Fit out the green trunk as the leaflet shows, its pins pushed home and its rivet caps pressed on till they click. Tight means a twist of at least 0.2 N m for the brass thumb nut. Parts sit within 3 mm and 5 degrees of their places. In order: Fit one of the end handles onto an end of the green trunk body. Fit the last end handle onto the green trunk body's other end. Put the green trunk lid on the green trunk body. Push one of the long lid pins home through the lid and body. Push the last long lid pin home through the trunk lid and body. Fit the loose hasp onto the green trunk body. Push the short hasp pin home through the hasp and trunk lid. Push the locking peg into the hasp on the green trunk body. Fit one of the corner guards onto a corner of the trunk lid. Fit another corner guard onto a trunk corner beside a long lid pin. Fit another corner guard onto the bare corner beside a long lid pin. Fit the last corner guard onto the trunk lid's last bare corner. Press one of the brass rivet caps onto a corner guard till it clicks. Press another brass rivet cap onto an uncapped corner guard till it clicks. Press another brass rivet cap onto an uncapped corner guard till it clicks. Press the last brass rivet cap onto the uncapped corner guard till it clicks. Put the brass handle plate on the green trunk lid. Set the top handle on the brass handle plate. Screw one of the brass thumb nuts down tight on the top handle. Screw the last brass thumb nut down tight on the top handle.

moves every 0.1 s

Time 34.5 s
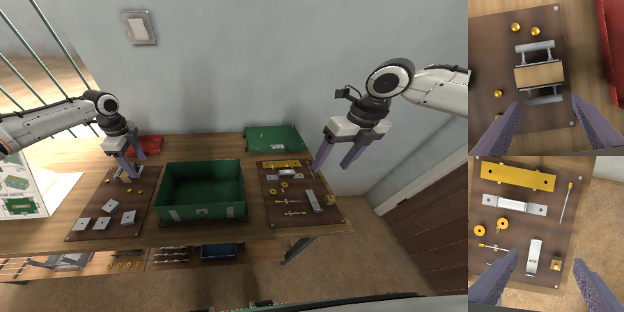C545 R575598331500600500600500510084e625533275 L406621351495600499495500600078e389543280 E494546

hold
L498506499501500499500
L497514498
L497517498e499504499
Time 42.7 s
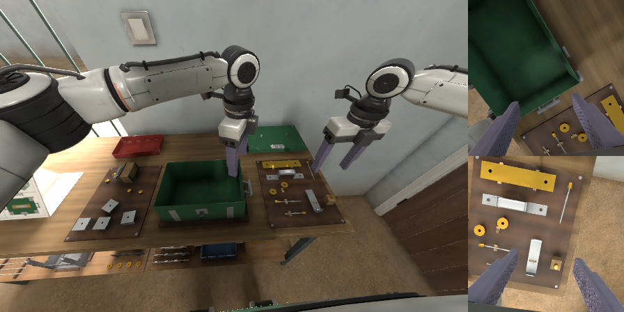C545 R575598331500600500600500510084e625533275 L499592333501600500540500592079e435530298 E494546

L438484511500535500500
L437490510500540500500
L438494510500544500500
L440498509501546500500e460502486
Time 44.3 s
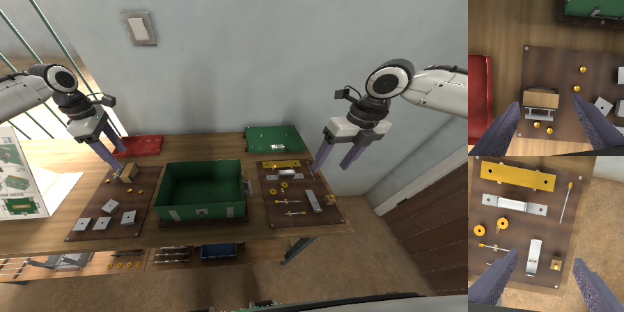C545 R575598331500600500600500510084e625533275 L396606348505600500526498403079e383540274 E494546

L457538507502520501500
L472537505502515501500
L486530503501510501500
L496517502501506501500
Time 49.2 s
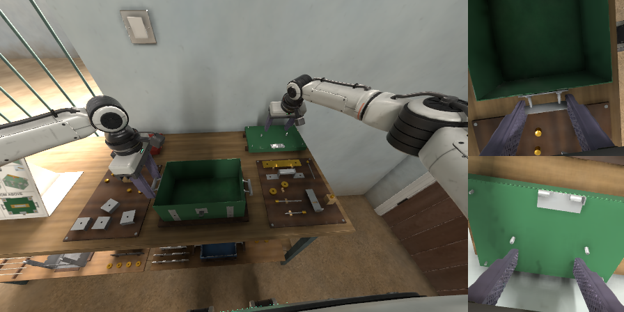C545 R550613404498590544400500495084e583542307 L434613323500600499506499400059e381543271 E494546

L500505500
L501505500
L500505500
L500506500
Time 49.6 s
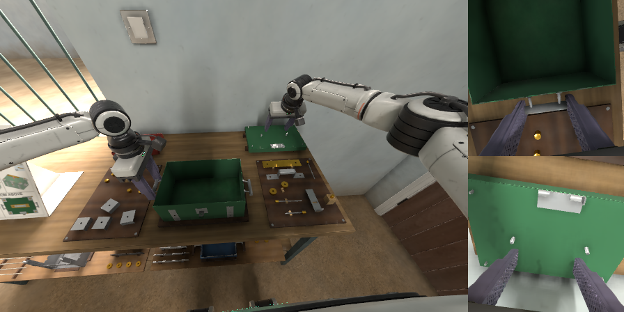C545 R550613404498590544400500495084e583542307 L434615323500600499506499400059e381544271 E494546

L500505500
L500506501
L500505501e500497500
L500505501e500497500
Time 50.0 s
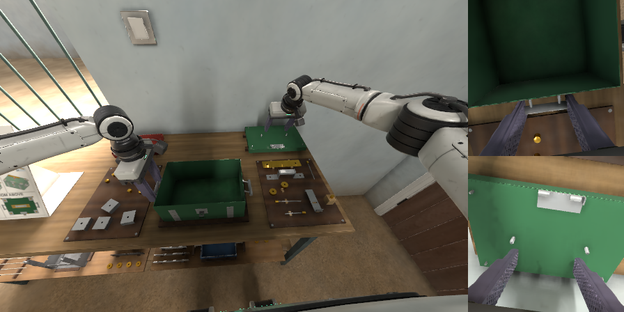C545 R550614404498590544400500495084e583543307 L434619323500600499506499400059e381546271 E494546

L500505501e500500500
L500506500e500505499
L500505500e500504499
L500505500e500501500
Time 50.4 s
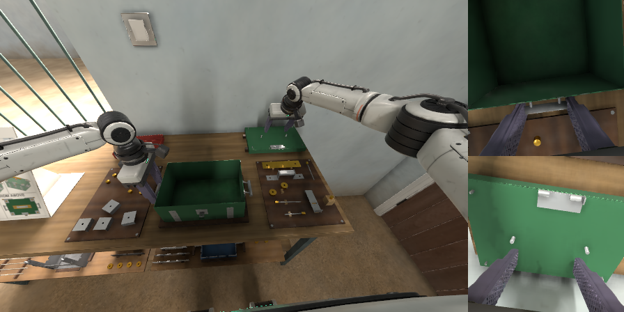C545 R550615404498590544400500495084e582543307 L434622323500600499506499400059e381547271 E494546

L500506500
L500504500
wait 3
L500500500500500500517
hold
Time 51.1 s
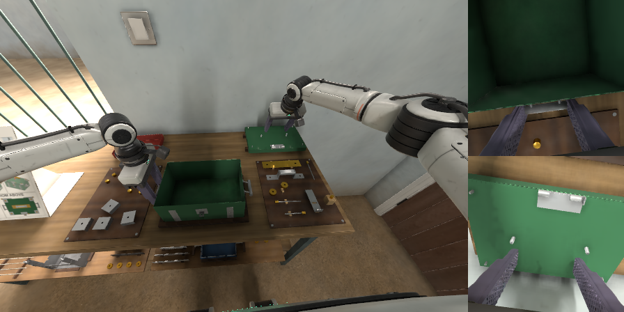C545 R550614404498590544400500495084e582542307 L434623323500600499506499400059e381547271 E494546

hold
hold
hold
hold
R500501500 L499499500
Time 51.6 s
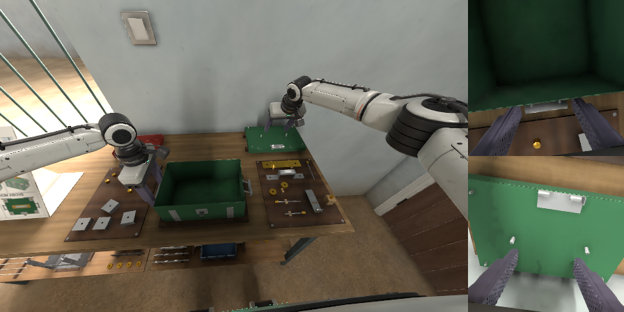C545 R550614404498590544400500495084e582542307 L434623323500600499506499400076e381547271 E494546

R498507500 L496491500
R496513500 L491482499
R497516500 L479475497
R499515500500500500523 L467473495500500500500
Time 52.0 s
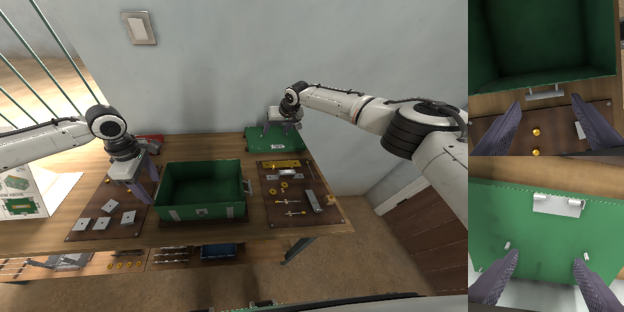C545 R549619404498590544400500495084e581545307 L430616323500600499506499400076e378544268 E494546

R500510499 L457472493
R500504500 L451473490
L450476490
L453481490
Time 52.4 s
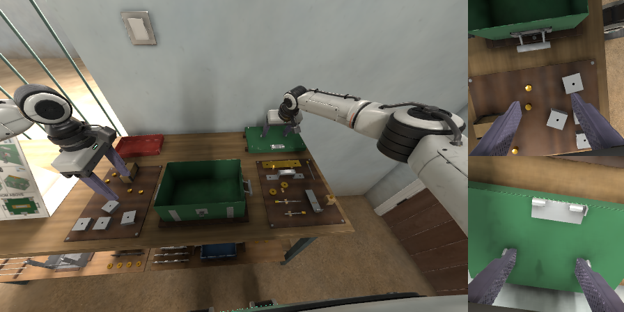C545 R549622404498590544400500495098e581546307 L410604319500600500506500400076e370540255 E494546

L463487493
L475493495
L487498497
R500498500
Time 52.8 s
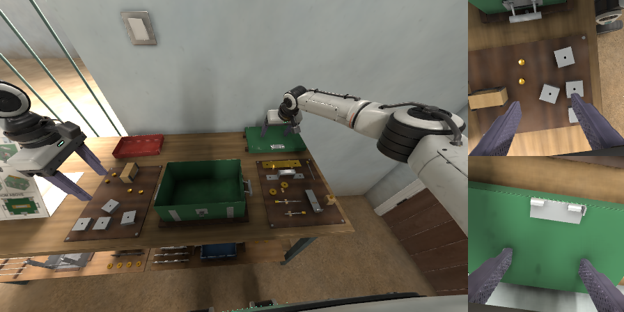C545 R549622404498590544400500495101e581546307 L398600317500600500506500400076e367539248 E494546

R500488499
R498475498
R490462491
R481458481e513473497 Le499500500
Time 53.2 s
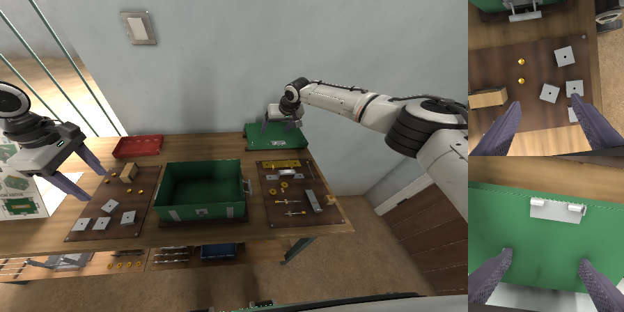C546 R547613402498590543400500495101e583542307 L398600317500600499506499400076e367539248 E494546

R473461473e511472496 Le499497500
R468468468
R465475464
R464479463
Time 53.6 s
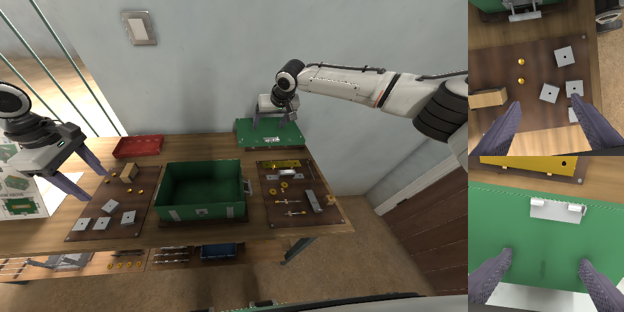C546 R534599389498590544400500495101e587532305 L398601317500600499506499400076e367539248 E494546

R463482462
R461485461
R460487461e488487502
R460489460e484487503
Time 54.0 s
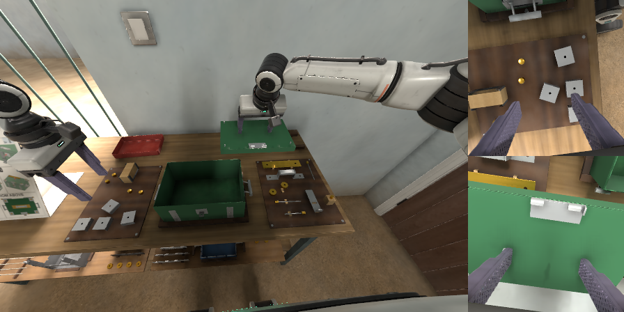C546 R517593372498590544400500495101e584527305 L398601317500600499506499400076e367539248 E494546

R461491460e482488503
R461493460
R461495460
R460497460
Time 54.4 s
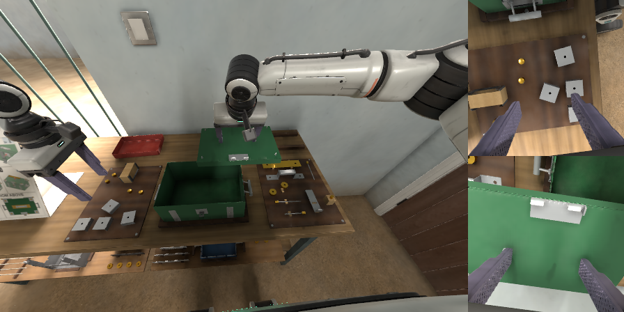C546 R501590355498590544400500495101e574523307 L398601317500600499506499400076e367539248 E494546

R461499460
R461501460
R461505461e464498501
R463509463e464498499
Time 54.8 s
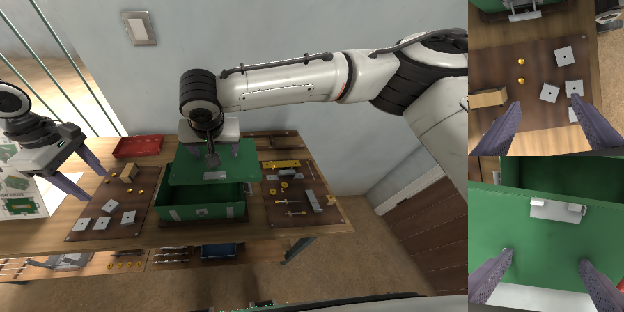C545 R483591338498590544400500495101e559522308 L398601317500600500506500400076e367539248 E494546

R471511471
R479511480
R490507490
R497502496
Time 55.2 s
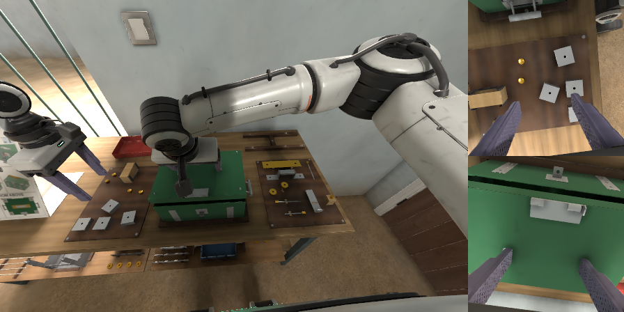C546 R474596329498590544400500495101e549523308 L398601317500600500506500400076e367539248 E494546

hold
hold
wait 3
R500500499
R500501497
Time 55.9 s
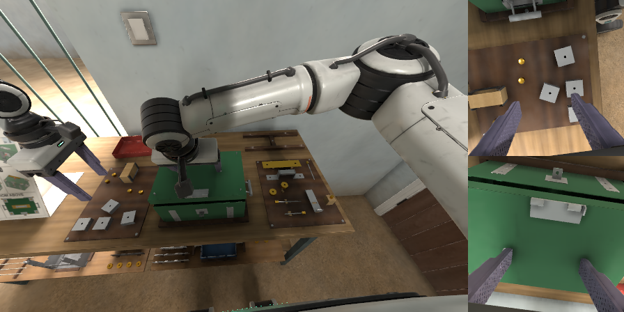C545 R474596328498590544400500495101e549523308 L398601317500600500506500400076e367539248 E494546

R500502496
R501503496
R501504498
R500504499
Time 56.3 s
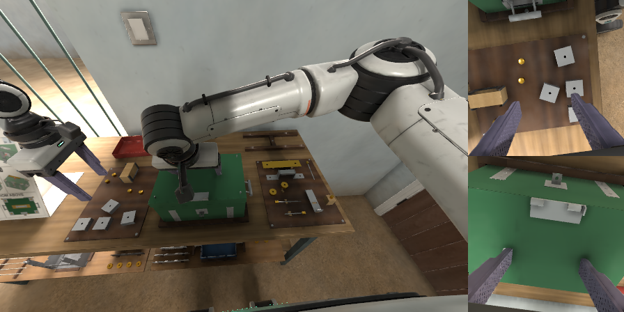C545 R474598327498590544400500495101e549524308 L398601317500600500506500400076e367539248 E494546

R500504500
R500504500
R500505499
R500505499500499501500
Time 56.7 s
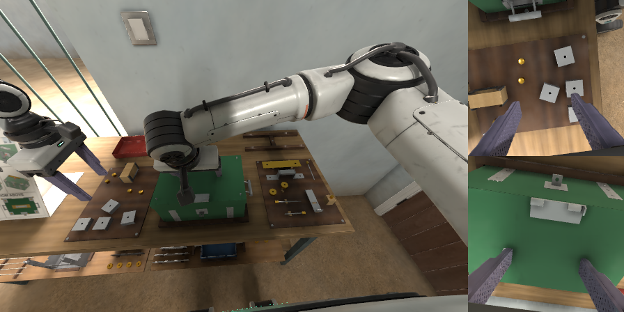C545 R474600327498590544400500495101e548525308 L398601317500600500506500400076e367539248 E494546

R500505500
R499504500
R499504500
R500504500
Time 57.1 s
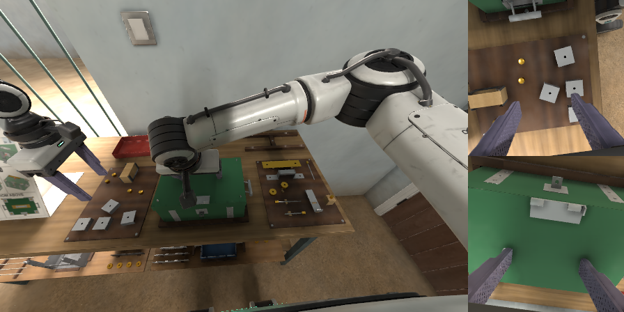C545 R474603327497590543400500494101e549527308 L398601317500600500506500400076e367539248 E494546

R500503500
hold
R500501500
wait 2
R500501500500500501490
R500501500500500501490
R500501500500500501490
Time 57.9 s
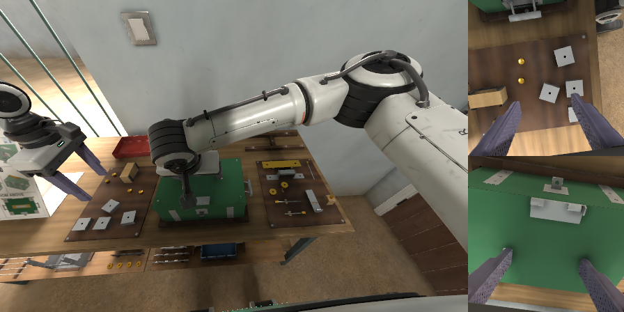C545 R474604327498590544400500494101e548527309 L398601317500600500506500400076e367539249 E494546

hold
R500501500500500501490
R499501500500500500493
hold
